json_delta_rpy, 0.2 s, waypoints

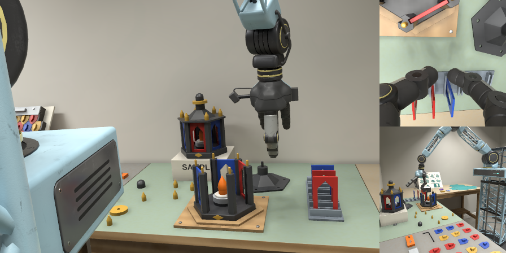R 721 -338 169, 13 -2 -99, 98 -16 13, 12, tips 0 -18 175, 30 125 157, 0 17 178, -30 124 157. Camera -205 -253 423, 97 13 -20, 12 -99 -8

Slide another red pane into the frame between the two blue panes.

{"arm": {"position": {"x": -21.8, "y": -93.6, "z": -14.8}, "rotation": {"roll": -0.3, "pitch": -0.9, "yaw": -0.6}, "thumb": {"thumb_x": 0.0, "thumb_y": 0.2, "thumb_z": 0.0}, "index": {"index_x": 0.0, "index_y": -1.1, "index_z": 1.4}, "middle": {"middle_x": 0.0, "middle_y": 0.1, "middle_z": 0.0}, "ring": {"ring_x": 0.0, "ring_y": -0.2, "ring_z": 0.2}}}
